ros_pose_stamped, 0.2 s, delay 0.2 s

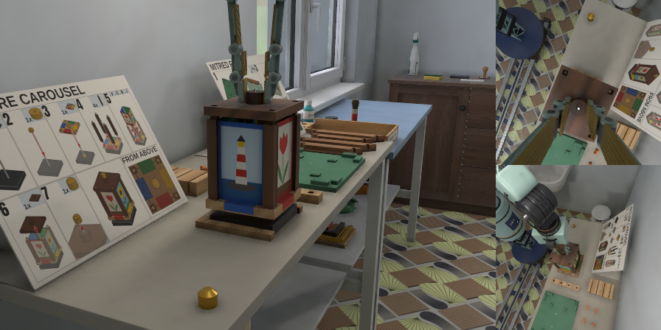R 725 -215 257, 0 0 -100, 97 25 0, 34. Camera 329 661 384, 41 -87 -27, -91 -43 0
pose: {position: {x: 0.7247, y: -0.2151, z: 0.2573}, orientation: {x: 0.612, y: 0.791, z: 0.000, w: 0.000}}
gripper: {position: 0.0342}

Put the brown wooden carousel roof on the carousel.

pose: {position: {x: 0.7243, y: -0.2144, z: 0.2491}, orientation: {x: 0.612, y: 0.791, z: 0.000, w: 0.001}}
gripper: {position: 0.0230}
